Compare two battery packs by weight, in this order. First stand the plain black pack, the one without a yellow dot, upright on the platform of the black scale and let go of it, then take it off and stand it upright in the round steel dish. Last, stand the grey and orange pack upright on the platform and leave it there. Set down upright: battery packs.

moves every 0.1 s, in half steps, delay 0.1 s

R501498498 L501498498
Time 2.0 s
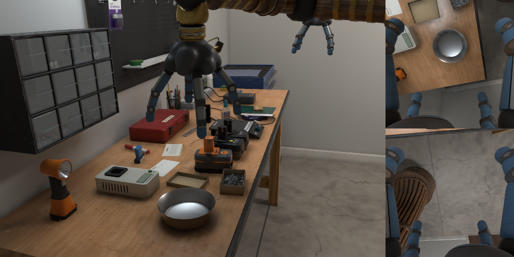C519 R640541650495600502593504538195t500390679i609500679m500609679r391500679e594474558 L499555447498599511599500515195t500610679i610500679m500390679r390500679e582492504

Le495514497
Le490530494
Le490536494
Le490540494
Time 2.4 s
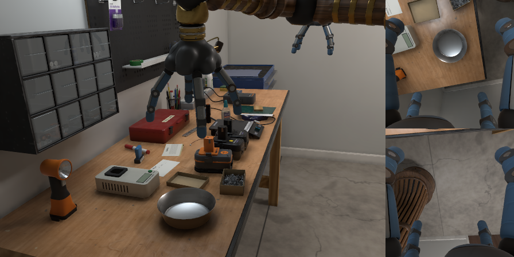C519 R640541650495600502593504537195t500390679i609500679m500609679r391500679e594475558 L499555447498599511599500515195t500610679i610500679m500390679r390500679e581496504

L504500499t500496500i496500500m500504500r504500500e493534496
L506504507500496502500t500490500i491500500m500510500r510500500e503510503
L510506516503490503500t500488500i488500500m500512500r512500500e516488515
L515506529503484505500t500491500i489500500m500511500r511500500e526480525
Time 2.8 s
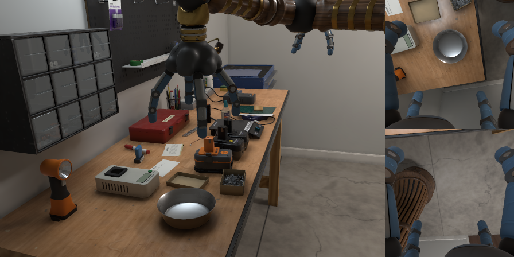C519 R640541650495600502593503537195t500390679i609500679m500609679r391500679e594475558 L499556449496599512598501519180t500600679i600500679m500400679r400500679e583499506

L519512539504480507500t500494500i489500500m500511500r511500500e537494534
L522518550504476509500t500495500i489500500m500511500r511500500e544508539
L524520558504472509500t500494500i489500500m500511500r511500500e556514546
L525520564506468509500t500493500i489500500m500511500r511500500e560514545
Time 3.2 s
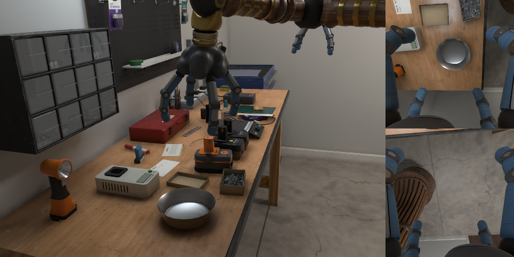C519 R640541650495600502593504537195t500390679i609500679m500609679r391500679e594475558 L504560460488598513593507536158t500592679i586500679m500414679r414500679e594499515

L525520564509468510500t500492500i489500500m500511500r511500500e562514543
L527524563509470510500t500492500i489500500m500511500r511500500
L525520564509470510500t500492500i489500500m500512500r512500500e565534540
Re498502499 L527522563511468510500t500491500i488500500m500512500r512500500e568540535
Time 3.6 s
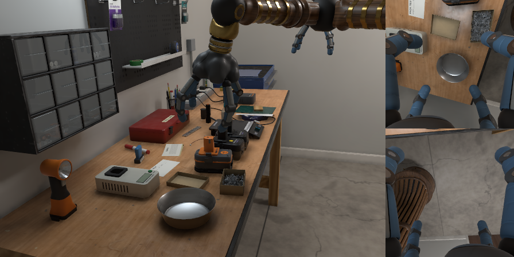C519 R640541650495600502593504537195t500390679i609500679m500609679r391500679e594475558 L508564475477596515581510558134t500581679i573500679m500427679r427500679e609503525

L525522562513468509500t500491500i488500500m500512500r512500500e569556531
L525522564513470509500t500491500i488500500m500512500r512500500e570560527
L525522564513472509500t500490500i489500500m500511500r511500500e572546524
L527522563514472509500t500488500i494500500m500505500r505500500e574558519
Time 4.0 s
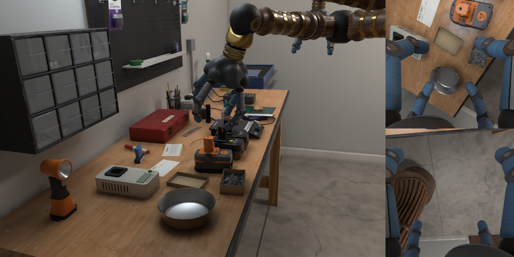C519 R640541650495600502593504537195t500390679i609500679m500609679r391500679e594475557 L513569489466593517563509577108t500569679i559500679m500442679r442500679e626514532

L527518563515472511500t500488500i496500500m500504500r504500500e573554513
L527518563517472510500t500499499i497500499m500503499r503500499
L525520564516470508500t500492498i484500496m500516496r516500496
L525520564516472508500t500496500i499500500m500501500r501500500e576530507
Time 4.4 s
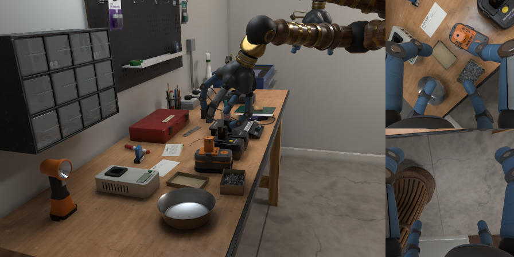C519 R640541650495600502593504537195t500390679i609500679m500609679r391500679e594475557 L518574504456588518544503590092t500560678i551500678m500449678r449500678e644521535

L528520565518472508500m500496501r496500501e576554498
L526518566519472510500t500498501
L525518564519474510500
L527518563521474509500t500499500m500499500r499500500
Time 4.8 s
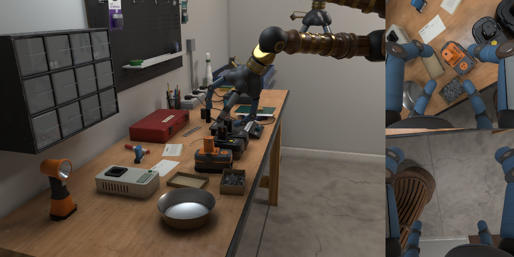C519 R640541650495600502593504537195t500390679i609500679m500609679r391500679e594474557 L523578519446582519524493597090t500555679i554500679m500446679r446500679e661529535

L528516565521474509500i501500500
L526516566521476509500e566518491
L526516566523476509500e557540482
L526516566524476507500e555534483
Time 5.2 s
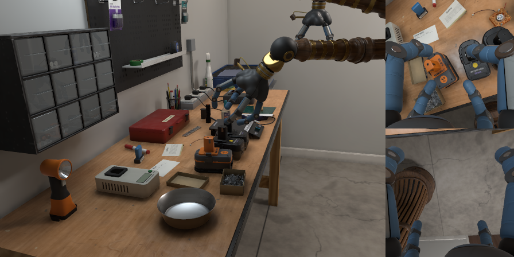C519 R640541650495600502593504537195t500390679i609500679m500609679r391500679e594474557 L529582534437575521506478597090t500555679i554500679m500445679r445500679e677534533

L528514565522476507500e552524484
L528512565523476509500e552518484
L528510565525478509500
L526508566527480508500e538510487
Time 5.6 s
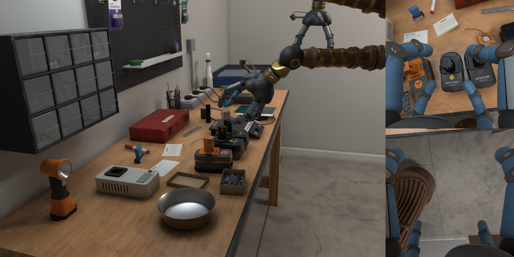C519 R640541650495600502593504537195t500390679i609500679m500609679r391500679e594474557 L534584550429567521490460591090t500555679i555500679m500445679r445500679e688537529

L525508562525480509500e532508488
L521506553520484508500
L518502543518488506500
L513500528513492503500e510498498
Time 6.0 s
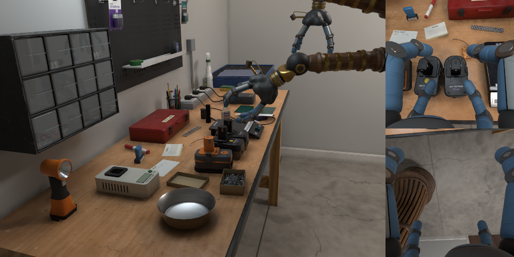C519 R640541650495600502593504537195t500390679i609500679m500609679r391500679e594475557 L538586562423560522481446582090t500555679i555500679m500445679r445500679e695536528

L510498516507494503500e503510495
L505500505e499512496
Le496504501
hold
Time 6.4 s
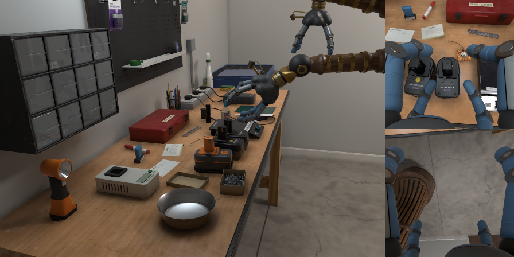C519 R640541650495600502593504537195t500390679i609500679m500609679r391500679e594475557 L539586565422558522479443580090t500555679i555500679m500445679r445500679e696538527

L500496498502500500500
hold
L501498496
L501502496t500496500i496500500m500504500r504500500
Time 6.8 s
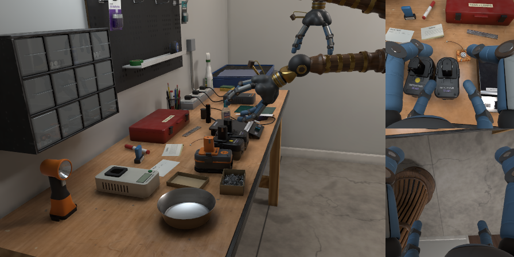C519 R640541650495600502593504537195t500390679i609500679m500609679r391500679e594475557 L539586565422558522479442579090t500555679i555500679m500445679r445500679e696538527

L499508494500502500500t500495500i495500500m500505500r505500500
L492516494t500495500i495500500m500505500r505500500
L488526493500502500500t500495500i495500500m500505500r505500500
L485536495500504500500t500495500i495500500m500505500r505500500
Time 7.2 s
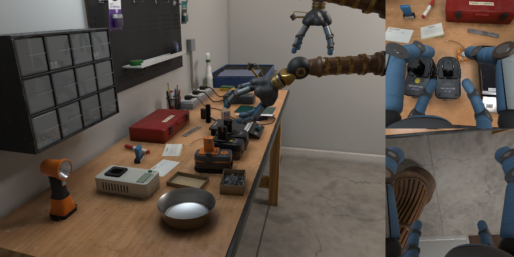C519 R640541650495600502593504537195t500390679i609500679m500609679r391500679e594475557 L537590564422559523480443580078t500549679i549500679m500451679r451500679e694541526

L483538498t500495500i495500500m500505500r505500500
L484536500t500495500i495500500m500505500r505500500
L487530499t500495500i495500500m500505500r505500500
L492522500t500495500i495500500m500505500r505500500
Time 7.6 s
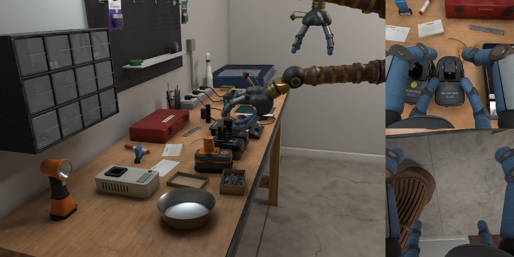C519 R640541650495600502593504537195t500390679i609500679m500609679r391500679e594475557 L534598564423559524481443580065t500542679i543500679m500457679r457500679e690547525

L496516499t500495500i495500500m500505500r505500500
L498512499t500495500i495500500m500505500r505500500
L500508498t500495500i495500500m500505500r505500500
L501506498t500495500i495500500m500505500r505500500
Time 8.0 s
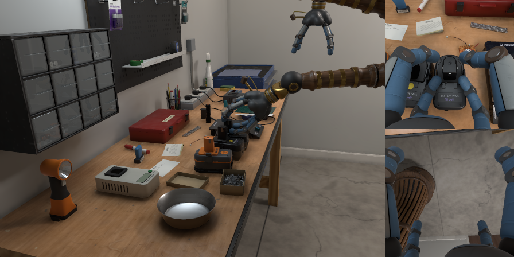C519 R640541650495600502593504537195t500390679i609500679m500609679r391500679e594475557 L533601565423559524481443580053t500535679i537500679m500463679r463500679e689549525

L501506498t500495500i495500500m500505500r505500500
L501504498t500495500i495500500m500505500r505500500
L501504496t500495500i495500500m500505500r505500500
L501504496t500499500i495500500m500505500r505500500
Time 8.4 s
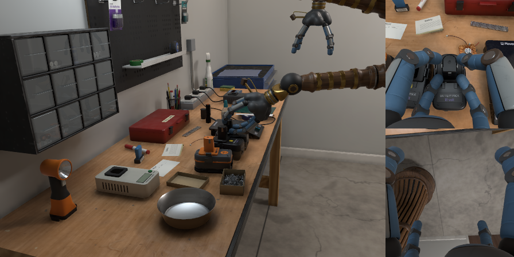C519 R640541650495600502593504537195t500390679i609500679m500609679r391500679e594475557 L533603565423559524481443580042t500530679i532500679m500469679r469500679e689549525

Li494500500m500505500r505500500
L501502496t500492497i491500496m499507497r508499497
Lt500483492i480500489m499518490r519499490
Lt500476487i471501482m499527483r529498482
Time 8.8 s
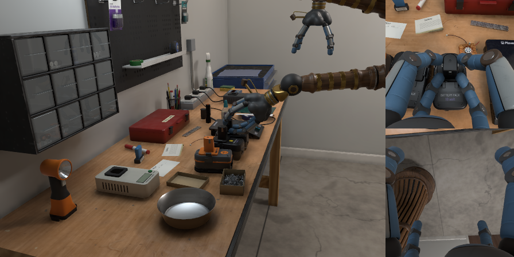C519 R640541650495600502593504537195t500390679i609500679m500609679r391500679e594475557 L533603565423559524481443580037t500529679i527498678m501473678r472502678e689550525

Lt500477487i472504483m498527484r528498483
Li475508486r525495486
Li476510486m495525486r523494487
Lr523493487
L501496498i475511486
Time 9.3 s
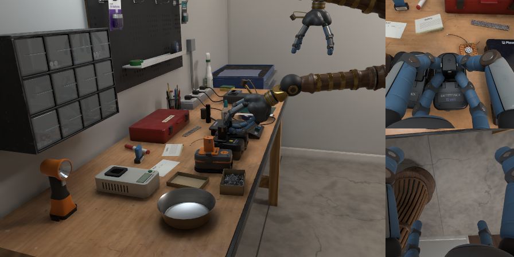C519 R640541650495600502593504537195t500390679i609500679m500609679r391500679e594475557 L532604565423559524481443580033t500527678i525495677m503475677r476504676e689550525

Li475512486m494525486r523492487
hold
Li476514485r523491486
L503494495
L504492493i476515485m493525485r523490486
Lt500479488i476516485r523489486
hold
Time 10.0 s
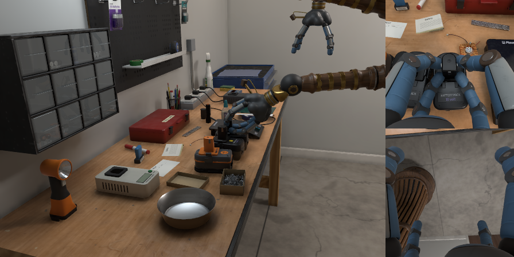C519 R640541650495600502593504537195t500390679i609500679m500609679r391500679e594475557 L533603564423559524481443580033t500527678i525495676m503474677r476503676e689550524

Li476518485m492525485r523488486
hold
L501490498i476519485m491525485
L501482498i476520485r524487486
L502470501
L504456509500502500500
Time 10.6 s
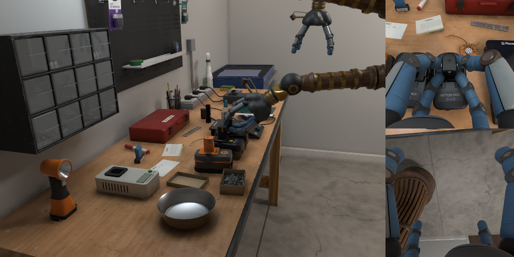C519 R640541650495600502593504537195t500390679i609500679m500609679r391500679e594475557 L533601564423559524481443580033t500527678i525495676m503474677r475503676e689548525

L506446523500506500500m490525485r524486485
L505446540500510498500
L504450561500512498500
L504454579500514498500t501479488m489526485r524485485
